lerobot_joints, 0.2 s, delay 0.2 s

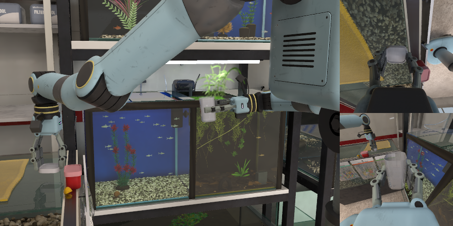R joints 42 -8 41 79 -70 86, 629 66 155, 22 97 -12, 97 -22 -4, 43. L joints 38 35 48 28 -91 -38, 502 576 35, -1 0 -100, -25 -97 1, 48. Torso joints 538. Camera -473 493 351, 95 -26 -18, -26 -97 0
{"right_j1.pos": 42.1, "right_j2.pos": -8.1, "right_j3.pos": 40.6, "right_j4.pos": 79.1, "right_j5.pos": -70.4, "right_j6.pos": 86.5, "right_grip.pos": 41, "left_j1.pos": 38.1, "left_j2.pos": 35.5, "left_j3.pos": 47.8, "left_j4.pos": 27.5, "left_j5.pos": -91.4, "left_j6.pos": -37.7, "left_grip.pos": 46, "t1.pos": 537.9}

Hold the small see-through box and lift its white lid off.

{"right_j1.pos": 42.1, "right_j2.pos": -8.1, "right_j3.pos": 40.6, "right_j4.pos": 79.1, "right_j5.pos": -70.4, "right_j6.pos": 86.4, "right_grip.pos": 29, "left_j1.pos": 38.6, "left_j2.pos": 34.3, "left_j3.pos": 42.6, "left_j4.pos": 26.2, "left_j5.pos": -86.6, "left_j6.pos": -39.4, "left_grip.pos": 36, "t1.pos": 537.9}
